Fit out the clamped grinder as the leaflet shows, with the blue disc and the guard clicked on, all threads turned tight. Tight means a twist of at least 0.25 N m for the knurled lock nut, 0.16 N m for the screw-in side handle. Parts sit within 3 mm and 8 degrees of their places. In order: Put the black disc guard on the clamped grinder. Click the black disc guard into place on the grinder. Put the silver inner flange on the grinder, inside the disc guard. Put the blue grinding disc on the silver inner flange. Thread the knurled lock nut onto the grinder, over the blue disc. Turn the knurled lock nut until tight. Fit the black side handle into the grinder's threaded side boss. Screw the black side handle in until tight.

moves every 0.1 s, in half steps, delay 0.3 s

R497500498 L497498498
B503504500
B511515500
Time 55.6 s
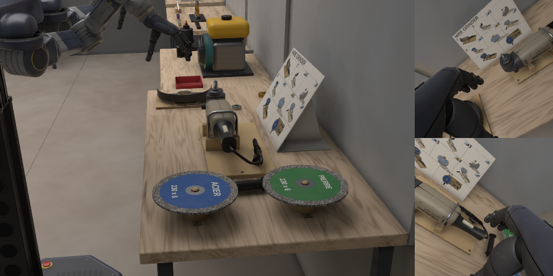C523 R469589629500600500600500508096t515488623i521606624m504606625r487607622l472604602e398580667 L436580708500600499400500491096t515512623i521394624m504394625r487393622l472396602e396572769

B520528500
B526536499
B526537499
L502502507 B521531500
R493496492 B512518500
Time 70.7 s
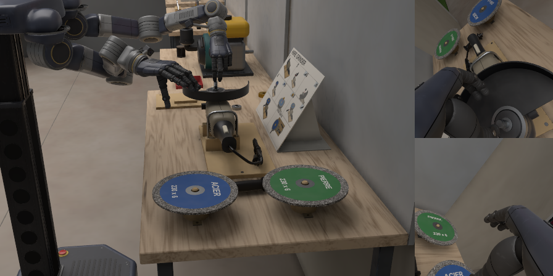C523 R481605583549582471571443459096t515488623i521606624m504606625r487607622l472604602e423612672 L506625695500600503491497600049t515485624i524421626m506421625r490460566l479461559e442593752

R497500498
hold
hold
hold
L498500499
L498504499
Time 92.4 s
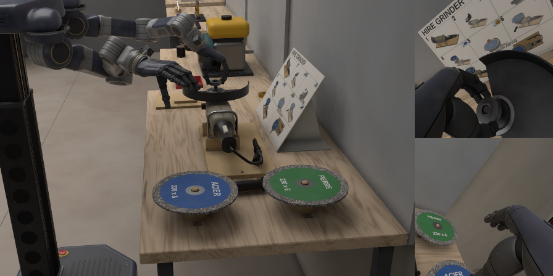C523 R480605583549582471571443459096t515488623i521606624m504606625r487607622l472604602e423612672 L506631699500600497403499474035t516480624i524429625m506430625r490457556l478458551e438595759

L498502499t500501500i500499500m500499500
Lt500502500i500498500m500498500
Lt500503500i500497500m500497500
Lt500503500i500496500m500496500
Lt500508500i500490500m500490500r500502504l501502503
Lt500506500m500491500l500501503
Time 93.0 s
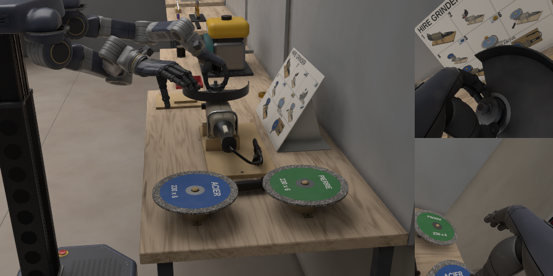C523 R480605583550582471571443459096t515488623i521606624m504606625r487607622l472604602e423612672 L506634699500600497403499474040t515482625i524427625m506428625r490457556l478458551e437597759

Lr500502507l500501504
Lr500500504l500501502
Lr500500504l501502504
Lr500500502
Lr500500502l501501503
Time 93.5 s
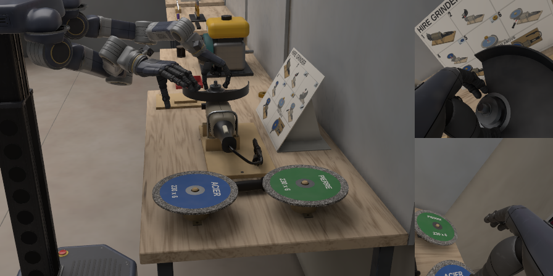C523 R480605583549582471571443459096t515488623i521606624m504606625r487607622l472604602e423612672 L506634699500600497403499474057t515489625i524417625m506417625r490459562l478459555e437597759

Lr500500502l500500502
hold
Lr500501501
hold
hold
L497500500
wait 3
L497484500
L496470502e504482501
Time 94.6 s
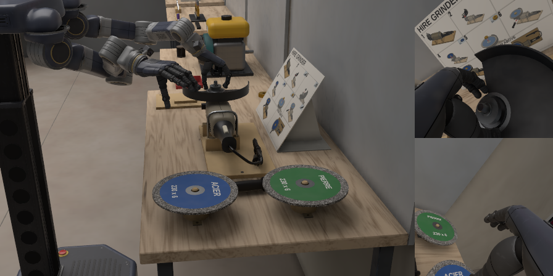C523 R480605583549582471571443459096t515488623i521606624m504606625r487607622l472604602e423612672 L506634699500600497403499474058t515490624i524417625m506417625r490460566l479461560e437597759

L488458508e501476508
L478454521500502500500e493480518
L458462543502504501500e473490543
L439474564502506501500e452496567
L425480578500506500500
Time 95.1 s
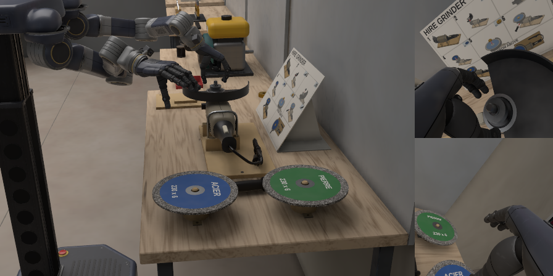C523 R481605583549582471571443459096t515488623i521606624m504606625r487607622l472604602e423612672 L504626701500600497403500475058t515490624i524417625m506417625r490460566l479461560e437593762

L419480586502508501500
L416480589502508501500
L414480588502508501500e401510567
L416480586502508501500e394506559
L416480586502508501500e389512547
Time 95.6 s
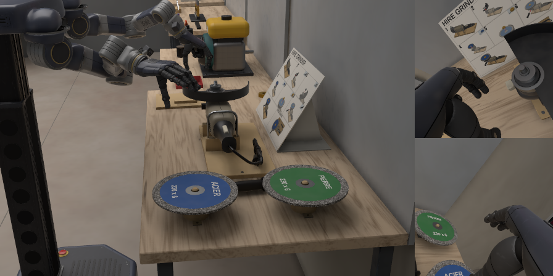C523 R480605583549582471571443459096t515488623i521606624m504606625r487607622l472604602e423612672 L487621720500600498402500480058t515490624i524417625m506417625r490460566l479461560e423594778

L417480587502508501500e383518534
L419480586502508501500e379518523
L426482577502506501500
L436484564502506501500
L454488545
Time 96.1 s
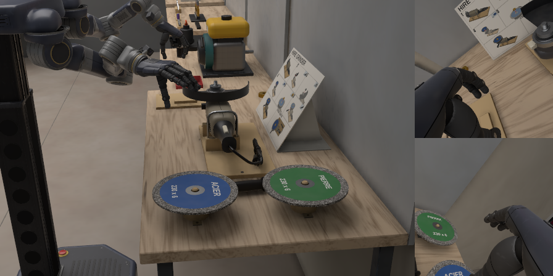C523 R480605583549582471571443459096t515488623i521606624m504606625r487607622l472604602e423612672 L462615747501600499401501488058t515490624i524417625m506417625r490460566l479461560e385599794

L472492529500502503500
L486496514
hold
hold
L498498496
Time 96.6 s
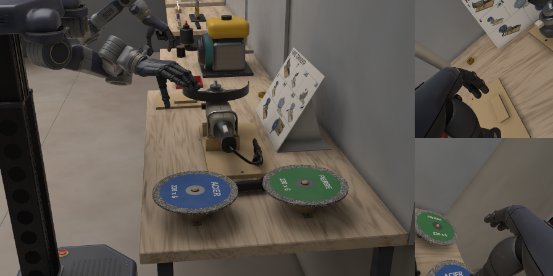C523 R480605583549582471571443459096t515488623i521606624m504606625r487607622l472604602e423612672 L451612759500600500400500492058t515490624i524417625m506417625r490460566l479461560e369603793

B500501500
B500506496
B501515490
B502525482
B502535476
B503544470
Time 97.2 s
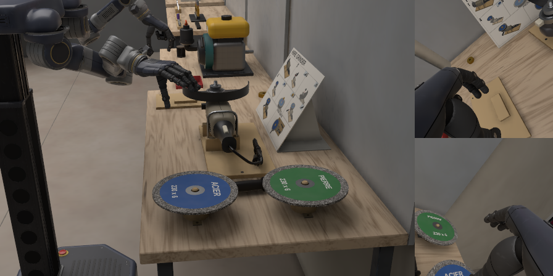C523 R480605583549582471571443459096t515488623i521606624m504606625r487607622l472604602e423612673 L451612759499600500400499492058t515490624i524417625m506417625r490460566l479461560e370602794

B504550466
B504555462
B504558459
B505559458
B505558459
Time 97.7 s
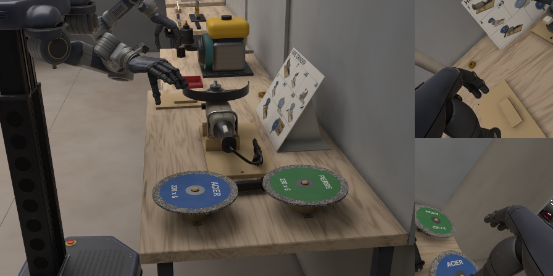C523 R470605594546582466566443451096t515488623i521606624m504606625r487607622l472604602e424612691 L461612772499600500400499503058t515490624i524417625m506417625r490460566l479461560e386602818

B505555462
B504551465
B503545469
B502537474
B502527480
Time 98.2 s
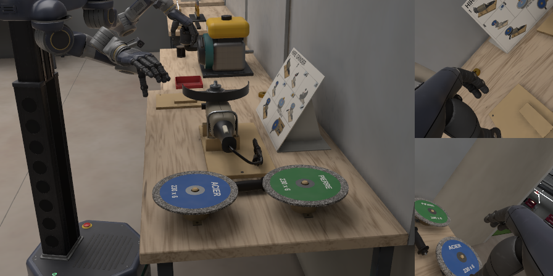C523 R459605610540582459558443442096t515488623i521606624m504606625r487607622l472604602e428612712 L477613787499600500402499518058t515490624i524417625m506417625r490460566l479461560e410602844

B501517487
B500507495
hold
L495496496501500498500
L497498500
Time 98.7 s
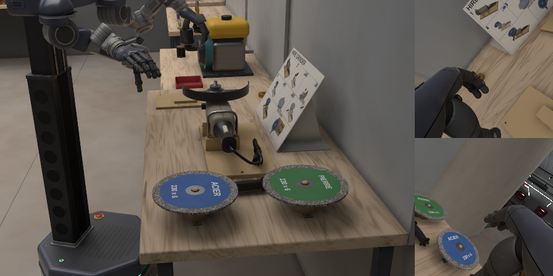C523 R454605618537582456553443437096t515488623i521606624m504606625r487607622l472604602e430612720 L486613793499600500403499526058t515490624i524417625m506417625r490460566l479461560e421602853

hold
hold
hold
hold
hold
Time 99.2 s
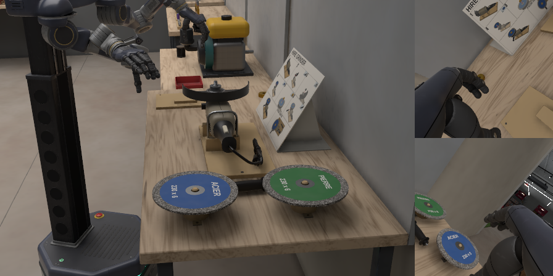C523 R453605617537582456553443437096t515488623i521606624m504606625r487607622l472604602e430612721 L486612793500600500403500526058t515490624i524417625m506417625r490460566l479461560e421602853

R497500498 L497498498
Ri501500500r500494501l500499501
Ri502500500m501500500r500467498l502482507
Rm502500500r502439474l505451500
Ri502500500r502445453l507438474
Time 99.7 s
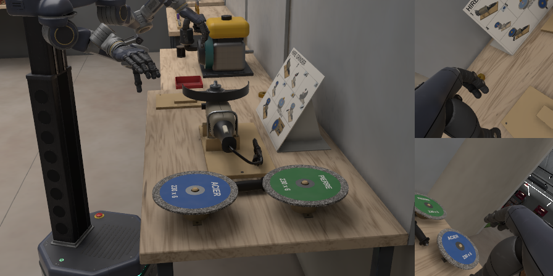C523 R453605617537582456553443437096t515488623i521606624m504606625r487607622l472604602e430612721 L486612793500600500403500526058t515490624i524417625m506417625r490460566l479461560e421602853

Rr504471452l505458454
Rr502495472l504485462
Rr500499489
Rr500500495l500500494
R500504497496498505500t500507501i500490501m500492500l500501496
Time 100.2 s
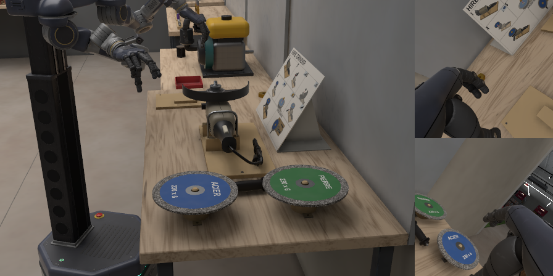C523 R453605617537582456553443437096t515488623i524605624m506606625r490540574l478538572e430612721 L486613793500600500403500526058t515490624i524417625m506417625r490460566l479461560e421602853

R503514493489492517500t500512501i500485501m500488500
R507524488482486529500t500512501i500487500m500488500
R511536483473482543500t500513500i500489500m500488500
R515546478465476554500t500513500i500488500m500488500
R517554475460472563500t500513500i500488500m500488500e463566466
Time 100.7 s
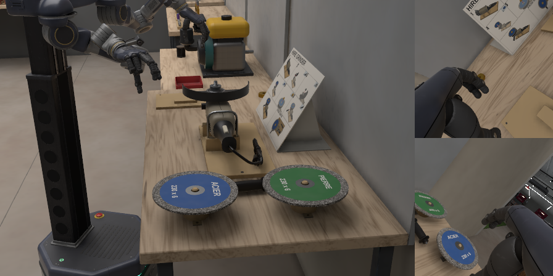C523 R454607617531582453560444443083t515497624i524593626m506597625r490540566l479539560e429617719 L486613793500600500403500526058t515490624i524417625m506417625r490460566l479461560e421602853

R517558475458470566500t500512500i500488500m500488500e458564466
R516560474456470567500t500511500i500489500m501488500e452564464
R514562476456470567500t500509500i500495500m501489500e448560463
R514562476456468567500t500507500i500496500m500495500e446552465
R516562474456468567500t500503500m500496500
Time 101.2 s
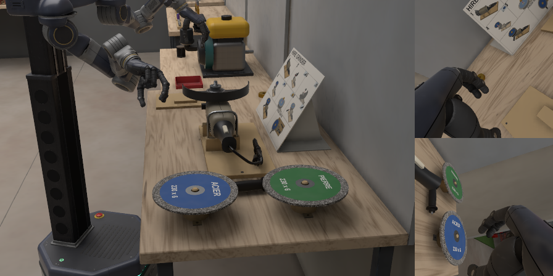C523 R458620610502570428594475478046t515516624i524575625m506578625r490540566l479539560e418634709 L486613793500600500403500526058t515490624i524417625m506417625r490460566l479461560e421603853

R514562473458470566500
R511562473458470566500t501513497i499492498m500492498r500500498l500500498
R511562473458470569500t500504499i500497499m500498499r500500499l500500499
R511562473458468569500t500499500i500501500m500501500r500500501
R510562472456468567500r500500501e463516478
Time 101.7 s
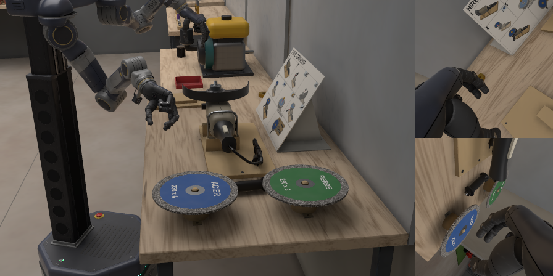C523 R463636602492531405593536504030t515524624i524569625m507569625r490540566l479539560e403647700 L486612793500600500403500526058t515490624i524417625m506417625r490460566l479461560e421602853

R508562471456470567500m500502501
R509560469459470567500
R509558463460470566500
R512554456461472561500
R515542456470478547500
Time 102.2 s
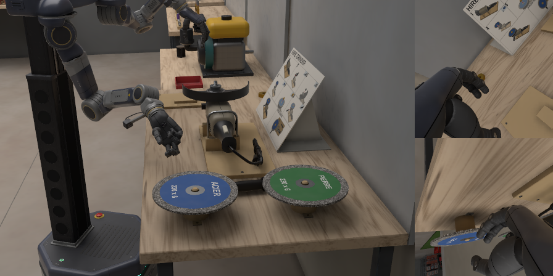C523 R467652594514490402549587498028t515525624i524568625m507568625r490540566l478539559e394651693 L486612793500600500403500526058t515490624i524417625m506417625r490460566l479461560e421602853

R514522463483486527500
R510508475493494512500
hold
hold
R497498500
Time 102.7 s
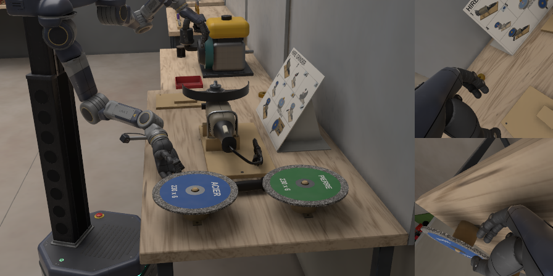C523 R472662584540476412511597478028t515525624i524568625m507569625r490540566l478539559e397651689 L486612793500600500403500526058t515490624i524417625m506417625r490460566l479461560e421602853

hold
R502498491
R511498480
R519496467
R525496453501498498500
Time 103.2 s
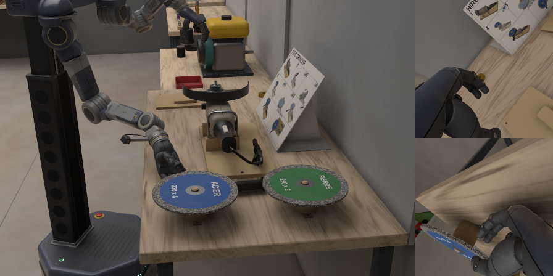C523 R473662583541476412510597478028t515525624i524568625m507569625r490540566l478539559e398651688 L486612793500600500403500526058t515490624i524417625m506417625r490460566l479461560e421602853

R524498450t500504500i500496500m500495500e553476476
R517498460
R508498473t500504500i500496500m500495499
Rt500503500i500496500m500495499
Rt500503500i500496500m500495500
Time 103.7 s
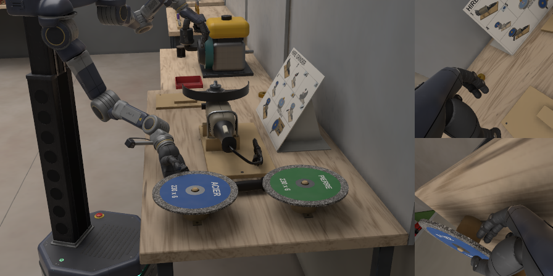C523 R479662573541476412511597478024t515527624i524566625m507566626r490540566l478539559e410646683 L486613793500600500403500526058t515490624i524417625m506417625r490460566l479461560e421602853

Rt500503500i500496500
Rt500503500i500496500m500496500
Rt500503500i500496500m500495500
Rt500503500i500496500m500495500
Rt500503500i500495500m499500500
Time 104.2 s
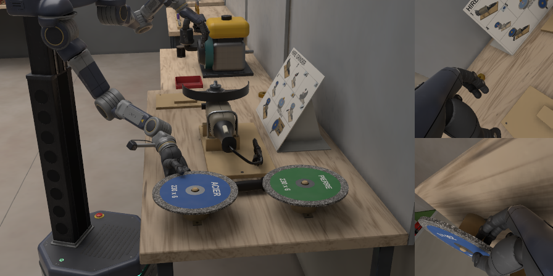C523 R480662571541476412511597478013t515531624i524561625m507559625r490540566l478539559e411645682 L486612793500600500403500526058t515490624i524417625m506417625r490460566l479461560e420602853

Rt499503500i500495500
Rt499504500i500498500
Ri500500499m500501500
Rt502516494i497490496m500492496r500500499
R498496499498500499500t505534481i495479490m499482490r500500497l501500498
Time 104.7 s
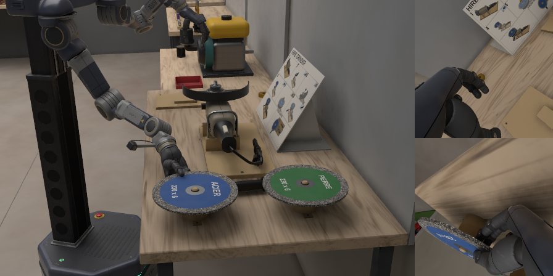C523 R479662571541476412510597479005t515536624i524555626m506557625r490540566l478539559e411645682 L486612793500600500403500526058t515490624i524417625m506417625r490460566l479461560e421602853

R498490499497500498500t508546467i493470484m498475484
R498480499495500496500r500500497l501501497
R497468500493500497500m496476485r500500497
R499464502493500497500t509546467l500500498
R499468502493500497500r500500497l500500498
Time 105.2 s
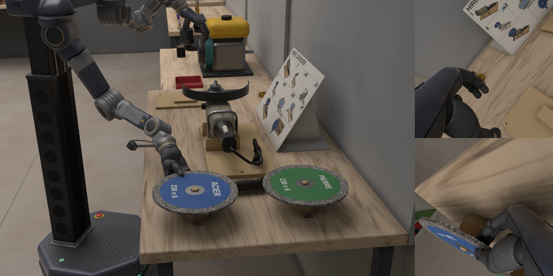C523 R479661570541475412511597477001t515539623i523554625m507555624r490540563l479540557e411645682 L486613793500600500403500526058t515490624i524417625m506417625r490460566l479461560e421602853

R498474499
R498484499494500498500r500501497l500501498
hold
R496496499495500496500r500501498l500501498
R496494499495500496500
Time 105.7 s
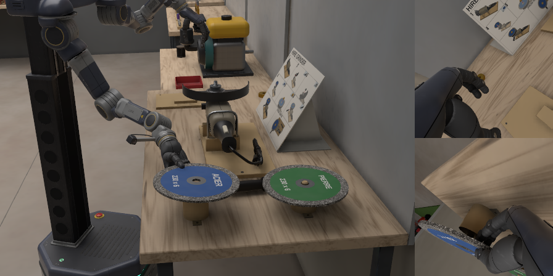C523 R480655571541472413512596475000t514539623i523554625m507555624r490540559l479540554e411645682 L486612793500600500403500526058t515490624i524417625m506417625r490460566l479461560e420602853

hold
Rr499501499l500500499
hold
hold
R494492501
hold
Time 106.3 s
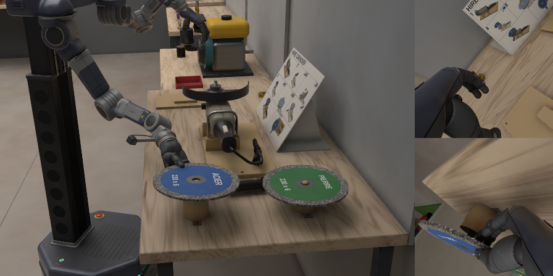C523 R480655570540470413513595473000t514539623i523554625m507555624r490542556l478541551e411645682 L486612793500600500403500526058t515490624i524417625m506417625r490460566l479461560e420602853

R496492499
hold
hold
R497484510 L506494505
R497472523 L518490509
R500458551 L535482517
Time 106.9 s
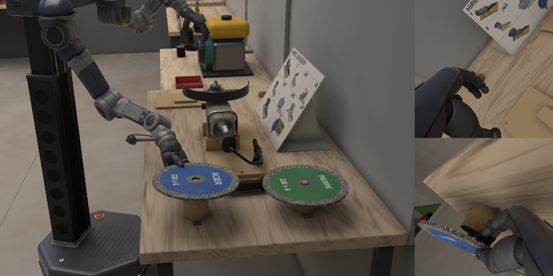C523 R480654570540470413513595473000t514539623i523554625m507555624r490542556l478541551e411645682 L486612793500600500403500526058t515490624i524417625m506417625r490460566l479461560e420602853

R500450577500500497500e476510540 L552476524
R502442597501498498500e473510543 L560472527
R502436607501498498500 L557474528
R502434609500500497500 L541480520
R502434609500500497500 L522486510
